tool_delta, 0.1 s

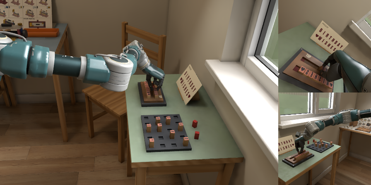R 94 639 1062, 0 100 0, 100 0 6, 4, tips 15 34 124, 16 60 125, 7 45 63, -10 43 56, -22 42 51. Base. Camera 687, 2 53 85, 100 -3 0

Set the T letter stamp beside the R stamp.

R500500503500500500496t501510497i501491497m500500500r500500500l500500500 B500500500
